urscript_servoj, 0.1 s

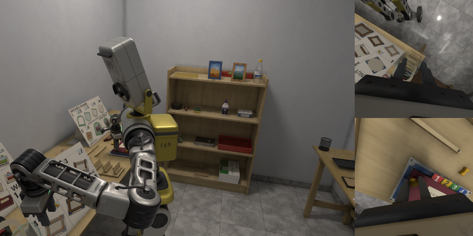R joints 92 124 -125 107 -102 59 -29, 131 -555 49, -1 0 -100, 28 -96 0, 23. L joints 82 86 -65 110 111 -102 17, 339 368 312, -5 -26 -97, 19 95 -26, 36. Torso joints 472. Base. Camera 149 1017 846, -25 -91 -34, -97 25 6
servoj([1.5986, 2.1572, -2.1732, 1.8610, -1.7727, 1.0296, -0.5133]) # right
rq_move(201) # right
servoj([1.4328, 1.5018, -1.1292, 1.9174, 1.9303, -1.7857, 0.2954]) # left
rq_move(172) # left
set_torso([0.472])
set_base([0.000, 0.000, 0.0000])

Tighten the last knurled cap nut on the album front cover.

servoj([1.6314, 2.1760, -2.1795, 1.8691, -1.7959, 1.0532, -0.0424]) # right
rq_move(255) # right
servoj([1.4343, 1.5015, -1.1279, 1.9173, 1.9318, -1.7890, 0.2963]) # left
set_torso([0.471])
set_base([0.000, 0.000, 0.0002])
